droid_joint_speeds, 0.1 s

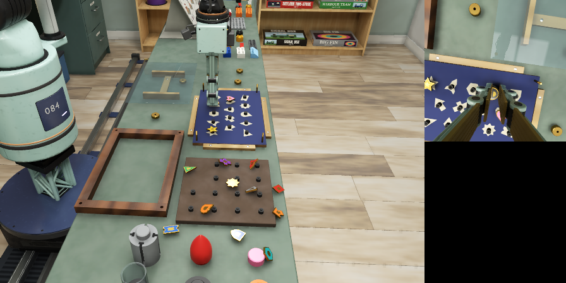R joints -12 36 118 0 25 -10, 677 142 40, 0 0 -100, -38 93 0, 15. Torso joints 17. Base. Camera 1082 -745 589, -33 73 -60, 91 42 0

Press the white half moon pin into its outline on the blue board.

[-0.02, -0.03, -0.01, -0.07, 0.04, 0.07, 0.85, 0.000, 0.000, 0.000, 0.00]
